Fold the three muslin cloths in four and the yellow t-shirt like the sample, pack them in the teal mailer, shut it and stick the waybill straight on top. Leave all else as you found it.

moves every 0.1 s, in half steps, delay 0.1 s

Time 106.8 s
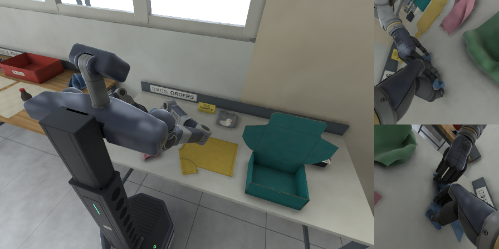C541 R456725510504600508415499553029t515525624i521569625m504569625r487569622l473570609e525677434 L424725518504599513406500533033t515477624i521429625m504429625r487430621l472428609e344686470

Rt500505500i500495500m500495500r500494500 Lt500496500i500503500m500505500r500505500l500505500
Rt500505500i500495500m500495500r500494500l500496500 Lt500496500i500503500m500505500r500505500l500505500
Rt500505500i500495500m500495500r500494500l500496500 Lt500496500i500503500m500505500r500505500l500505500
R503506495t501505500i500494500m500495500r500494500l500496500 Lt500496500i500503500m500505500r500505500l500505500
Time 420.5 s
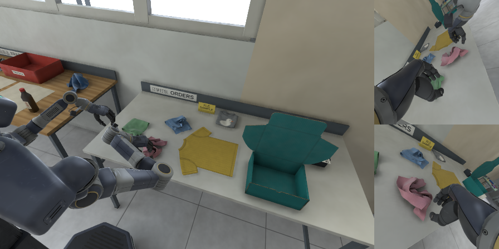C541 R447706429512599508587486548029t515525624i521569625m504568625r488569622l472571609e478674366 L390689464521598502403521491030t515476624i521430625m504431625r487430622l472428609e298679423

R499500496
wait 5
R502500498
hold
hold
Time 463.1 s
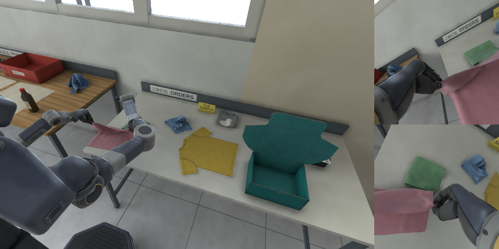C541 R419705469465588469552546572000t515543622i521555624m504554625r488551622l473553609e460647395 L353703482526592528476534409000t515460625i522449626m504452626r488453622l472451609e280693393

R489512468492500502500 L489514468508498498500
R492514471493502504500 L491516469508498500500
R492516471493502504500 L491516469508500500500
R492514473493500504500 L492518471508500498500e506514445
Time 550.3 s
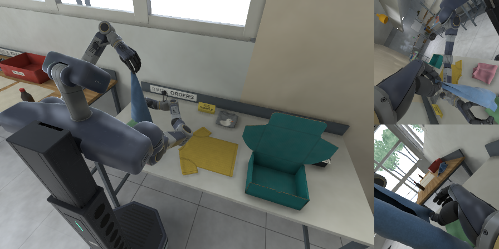C541 R426684502414514451451500587029t515525624i521569625m504569625r487569622l473571609e499674429 L433616489533594501439521576000t515459622i521445624m504445625r488449622l473446610e359626479

hold
hold
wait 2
R499498496500498500500 L499498494
R498498492500496500500 L498498490
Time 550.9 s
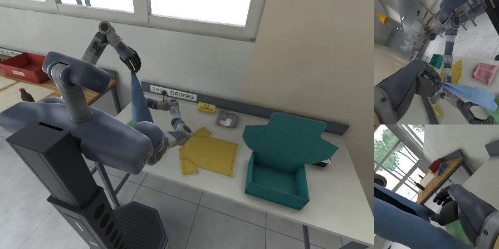C541 R426684502414514451450500587029t515525624i521569625m504569625r487569622l473571609e499674429 L433616489533594501439521576000t515459622i521445624m504445625r488449622l473446610e359626479

R497498488500494500500 L497500488
R495498485500492500500 L497500484
R494498483502492500500 L494498483
R494498483502490500500 L494498481
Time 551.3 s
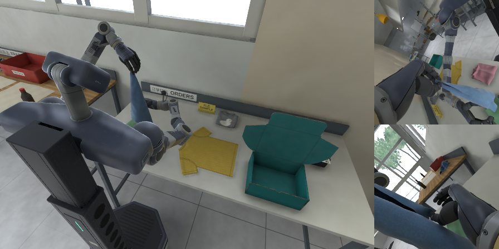C541 R425684500417513447446501584029t515525624i521569625m504569625r487569622l473571609e499674430 L432616487533594501439521576000t515459622i521445624m504445625r488449622l473446610e358627479

R494498481500488500500 L494498481
R494498481500490500500 L496500480
R494498481500490500500 L496500480
R494498481500490500500 L495498479
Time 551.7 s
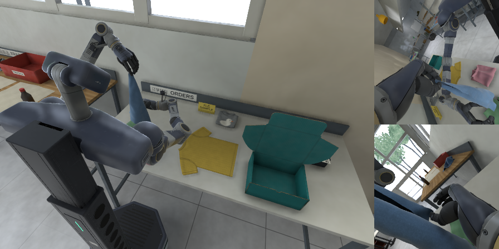C541 R424684497420514441441500580029t515525624i521569625m504569625r487569622l473571609e497674430 L431616484533594501439521576000t515459622i521445624m504445625r488449622l473446610e356628479

R492498481500490500500 L493498479e489500498
R493498479500488500500 L494498481
R493498479500488500500 L494498481
R494498481500490500500 L496500480
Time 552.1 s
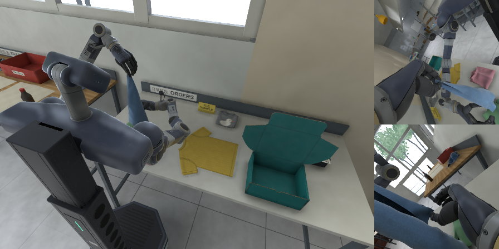C541 R423684493425514435434500575029t515525624i521569625m504569625r487569622l473571609e496673431 L430616480533594501439521576000t515459622i521445624m504445625r488449622l473446610e354629479

R494500481500490500500 L496500480
R494500481500490500500 L496498480
R494498483500490500500 L494498481
R495498485500492500500 L494498483
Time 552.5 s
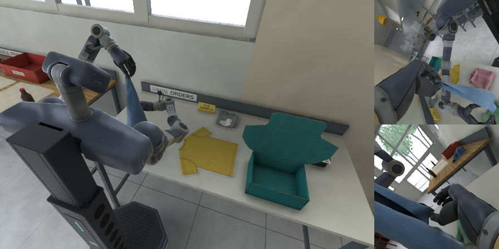C541 R421684489431513429428501569029t515525624i521569625m504569625r487569622l473571609e494673433 L428616476533594501439521576000t515459622i521445624m504445625r488449622l473446610e352630479

R495498487502494500500 L497500486
R497498488 L500500490
R499498494500498500500
hold
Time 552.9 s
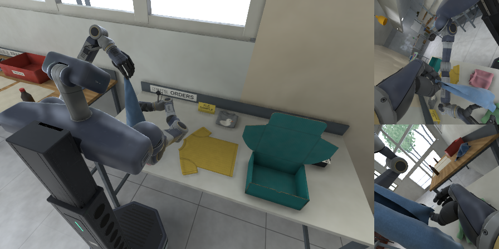C541 R420684487434514426425500566029t515525624i521569625m504569625r487569622l473571609e494673433 L427616474533594501439521576000t515459622i521445624m504445625r488449622l473446610e351631478

hold
hold
hold
R501498496
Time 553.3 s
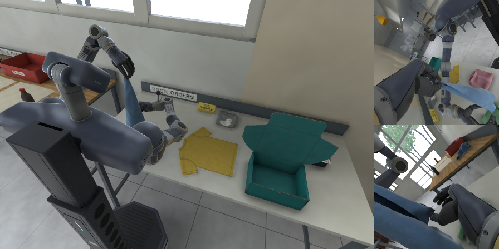C541 R420684487434514426425500566029t515525624i521569625m504569625r487569622l473571609e493672433 L427616474533594501439521576000t515459622i521445624m504445625r488449622l473446610e351631478

R503498493 L503498495
hold
hold
hold
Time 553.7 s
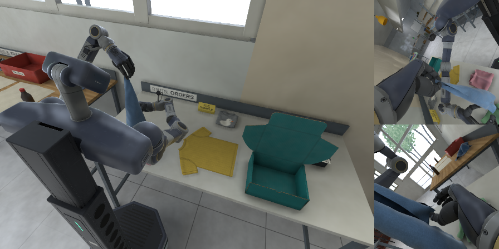C541 R421684486434514426425500566029t515525624i521569625m504569625r487569622l473571609e494673433 L428616473533594501439521576000t515459622i521445624m504445625r488449622l473446610e352631479

hold
hold
hold
hold
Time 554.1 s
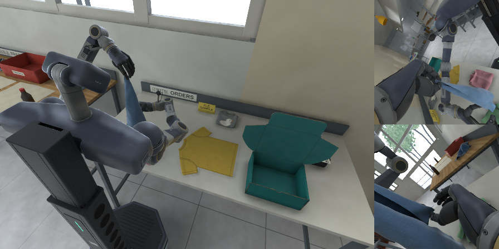C541 R421684486434514426425500566029t515525624i521569625m504569625r487569622l473571609e494673433 L428616473533594501439521576000t515459622i521445624m504445625r488449622l473446610e352631478

hold
hold
hold
hold
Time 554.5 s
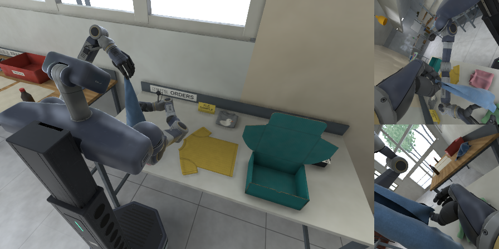C541 R421684486434514426425500566029t515525624i521569625m504569625r487569622l473571609e494673433 L428616473533594501439521576000t515459622i521445624m504445625r488449622l473446610e352631478

hold
hold
hold
hold
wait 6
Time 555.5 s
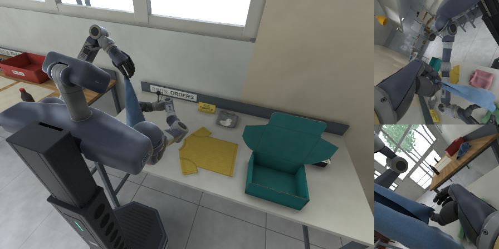C541 R421684486434514426425500566029t515525624i521569625m504569625r487569622l473571609e494673433 L428616473533594501439521576000t515459622i521445624m504445625r488449622l473446610e352631478

hold
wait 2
R497500497
R491500496
R487498495
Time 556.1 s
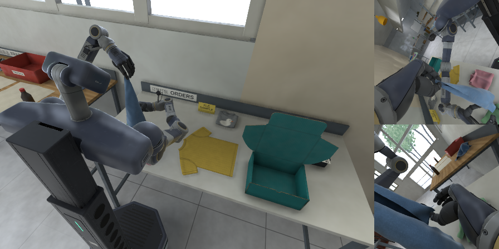C541 R420684486434514426425500566029t515525624i521569625m504569625r487569622l473571609e493673433 L428616473533594501439521576000t515459622i521445624m504445625r488449622l473446610e352631478

R484498491
R484498485e504500499
R488498482
R495498485
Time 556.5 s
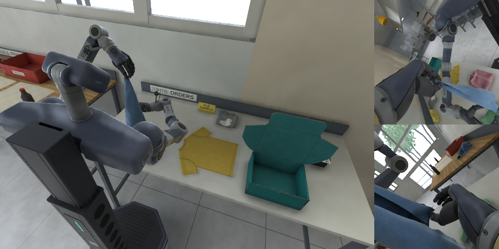C541 R417684485435514426425501566029t515525624i521569625m504569625r487569622l473571609e494673432 L428616473533594501439521576000t515459622i521445624m504445625r488449622l473446610e352631479

R495500487
hold
hold
hold
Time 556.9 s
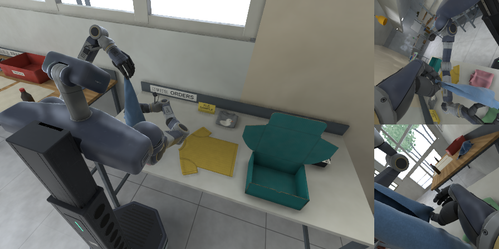C541 R416684483434514426425501566029t515525624i521569625m504569625r487569622l473571609e495675431 L428616473533594501439521576000t515459622i521445624m504445625r488449622l473446610e352631479

hold
hold
hold
hold
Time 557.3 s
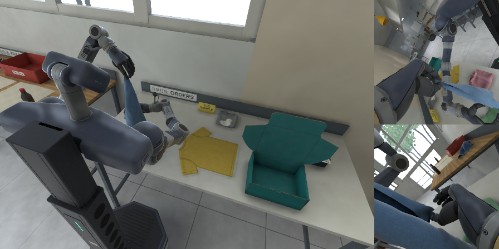C541 R416684483434514426425500566029t515525624i521569625m504569625r487569622l473571609e495675431 L428616473533594501439521576000t515459622i521445624m504445625r488449622l473446610e352631479

R501498496
hold
hold
hold
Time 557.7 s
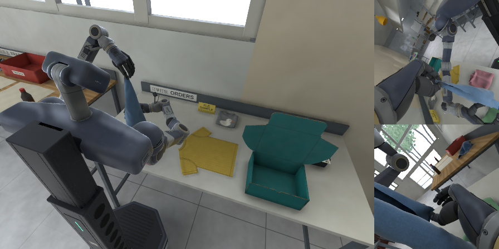C541 R416684483434514426425500566029t515525624i521569625m504569625r487569622l473571609e495675431 L428616473533594501439521576000t515459622i521445624m504445625r488449622l473446610e352631479

hold
hold
hold
hold
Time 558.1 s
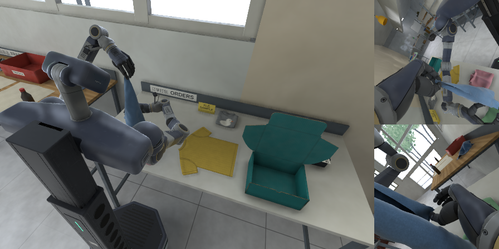C541 R416684483434514426425500566029t515525624i521569625m504569625r487569622l473571609e495675431 L428616473533594501439521576000t515459622i521445624m504445625r488449622l473446610e352631479

hold
hold
hold
hold
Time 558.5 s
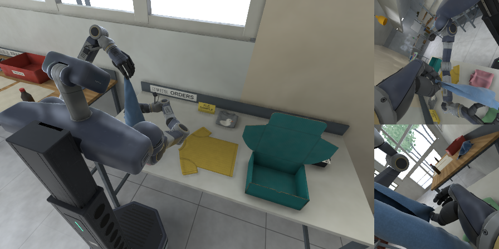C541 R416684483434514426425500566029t515525624i521569625m504569625r487569622l473571609e495675431 L428616473533594501439521576000t515459622i521445624m504445625r488449622l473446610e352631479

hold
hold
hold
hold
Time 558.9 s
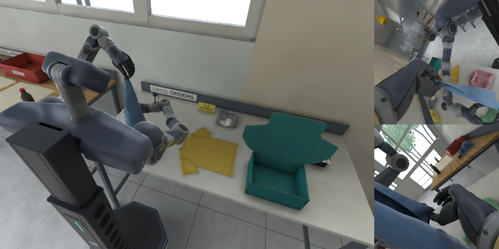C541 R416684483434514426425500566029t515525624i521569625m504569625r487569622l473571609e495675431 L428616473533594501439521576000t515459622i521445624m504445625r488449622l473446610e352631479

hold
hold
hold
hold
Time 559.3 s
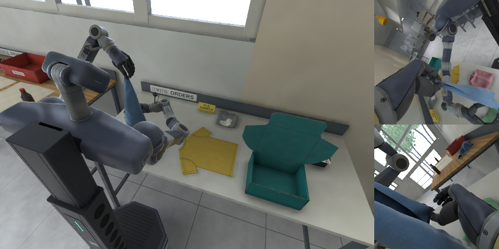C541 R416684483434514426425500566029t515525624i521569625m504569625r487569622l473571609e495675431 L428616473533594501439521576000t515459622i521445624m504445625r488449622l473446610e352631479

hold
hold
hold
R502498498502498502500 L501498494
R503498497505498503500 L500498492
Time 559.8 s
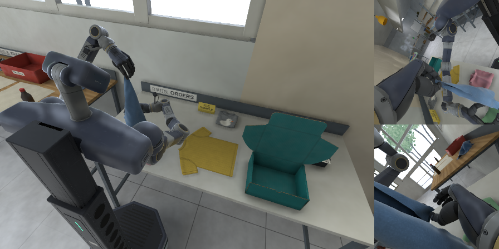C541 R416684483435514426425500566029t515525624i521569625m504569625r487569622l473571609e495675431 L428616473533594501439521576000t515459622i521445624m504445625r488449622l473446610e352631479

R503496495507498505500 L500498490
R505498495510498506500 L499496488
R507498494512498508500 L500496484
R509496496512496510500 L500496482
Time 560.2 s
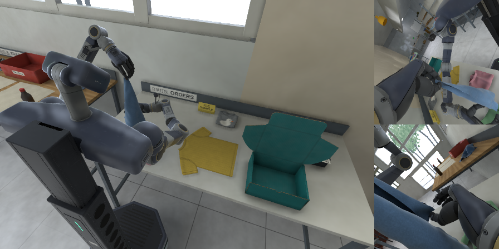C541 R417684482435516425424493565029t515525624i521569625m504569625r487569622l473571609e495675431 L428616472533594501439521576000t515459622i521445624m504445625r488449622l473446610e351631478

R509496496512496510500 L500496482
R507496494514496507500 L500496482e496496499
R507498494514496507500 L500494482e493494497
R507496494514496509500 L500494482
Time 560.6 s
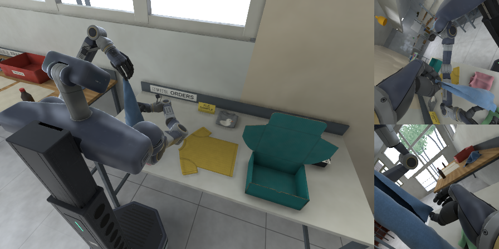C541 R419684482436520425423481561029t515525624i521569625m504569625r487569622l473571609e493675431 L427615468533594501439521576000t515459622i521445624m504445625r488449622l473446610e350630478

R507496494512496510500 L500496484
R509496496512496510500 L500496484
R509496496514498509500 L500496482
R507496494514498509500 L500496482
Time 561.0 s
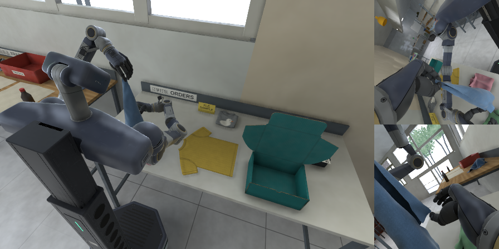C541 R420683482437522426423471557029t515525624i521569625m504569625r487569622l473571609e492676432 L427614465533594501439521576000t515459622i521445624m504445625r488449622l473446610e350630478

R507498494514496507500 L500496482
R507496494512496508500 L500496482
R507496494512496510500 L500496482
R509498494514496509500 L500494482
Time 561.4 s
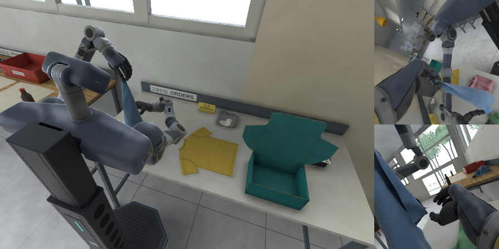C541 R422683481437526427424460552029t515525624i521569625m504569625r487569622l473571609e491675432 L427614462533594501439521576000t515459622i521445624m504445625r488449622l473446610e350630478

R509496494514496509500 L500494482
R509496494512496508500 L500496482
R507496494512496508500 L500496484
R505496495512498508500 L501496485
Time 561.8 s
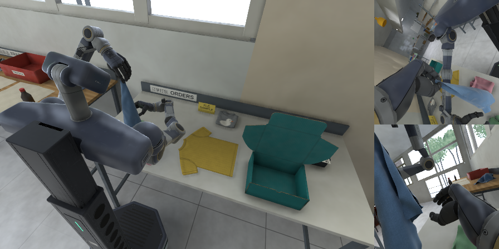C541 R424683481437529428426450544029t515525624i521569625m504569625r487569622l473571609e489675433 L427613458533594501439521576000t515459622i521445624m504445625r488449622l473446610e350629478

R503498495507498505500 L499498488
R503498495505498503500 L500498492
hold
R502498498
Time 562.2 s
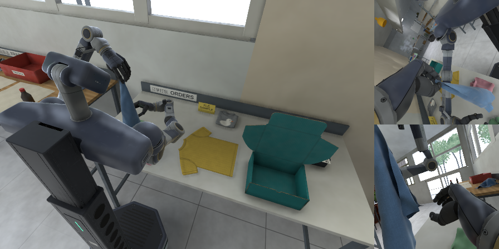C541 R424683480437531428427446541029t515525624i521569625m504569625r487569622l473571609e489675434 L427612457533594501439521576000t515459622i521445624m504445625r488449622l473446610e350629478

hold
hold
hold
hold
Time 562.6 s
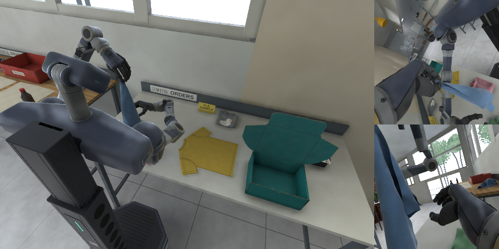C541 R424683481437531428427446541029t515525624i521569625m504569625r487569622l473571609e488674434 L427612457533594501439521576000t515459622i521445624m504445625r488449622l473446610e350629478

hold
hold
hold
hold
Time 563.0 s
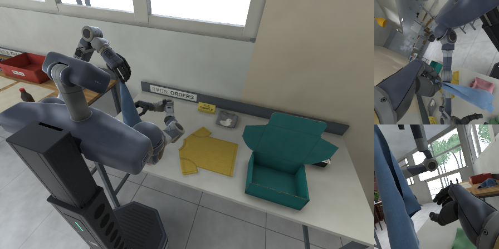C541 R424683481437531428427446541029t515525624i521569625m504569625r487569622l473571609e488674434 L427612457533594501439521576000t515459622i521445624m504445625r488449622l473446610e350629478

hold
hold
hold
hold
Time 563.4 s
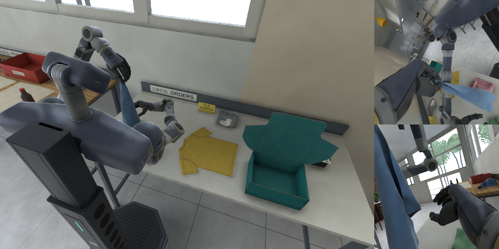C541 R424683481437531428427446541029t515525624i521569625m504569625r487569622l473571609e488674434 L427612457533594501439521576000t515459622i521445624m504445625r488449622l473446610e350629478

hold
hold
hold
hold
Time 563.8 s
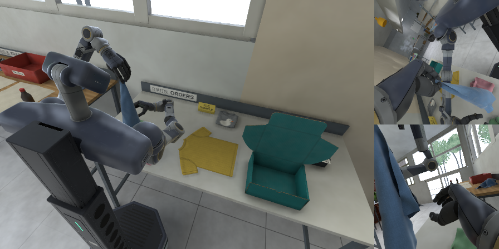C541 R424683481437531428427446541029t515525624i521569625m504569625r487569622l473571609e488674434 L427612457533594501439521576000t515459622i521445624m504445625r488449622l473446610e350629478

hold
hold
hold
hold
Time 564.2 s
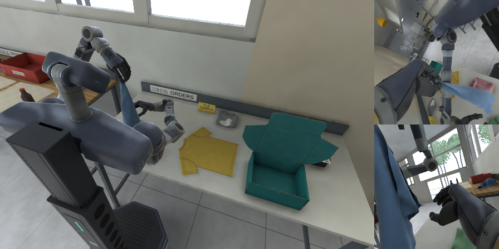C541 R424683481437531428427446541029t515525624i521569625m504569625r487569622l473571609e488674434 L427612457533594501439521576000t515459622i521445624m504445625r488449622l473446610e350629478

hold
hold
hold
hold
